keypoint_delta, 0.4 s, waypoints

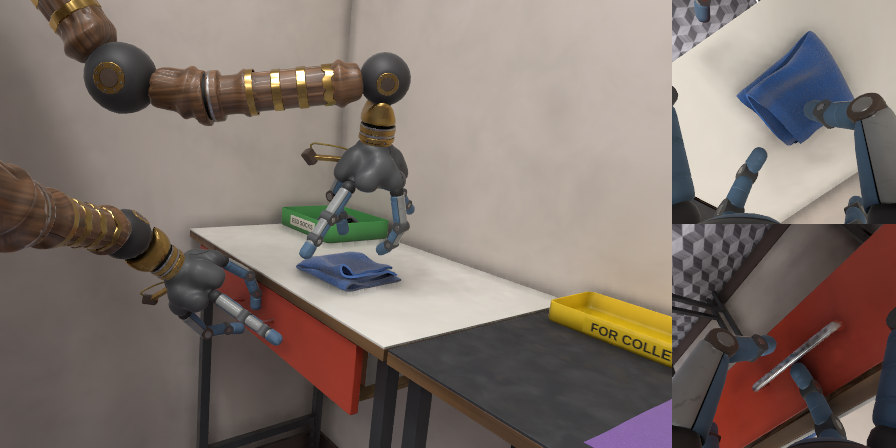R -146 381 952, 65 62 45, 50 -79 36, 32, tips 0 -27 179, 146 0 157, 0 25 178, -146 0 157. L 65 201 925, -3 97 26, -75 -19 63, 71, tips 0 45 179, 145 0 158, 0 -45 179, -144 0 159. Base. Camera 1096, 2 19 98, 100 -8 0

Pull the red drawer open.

R501500500497504498501497502t500500500i500500500m501503501r500500500 L452491497531517480559471542t500501499i500500500m501499499r498500499 B500500500
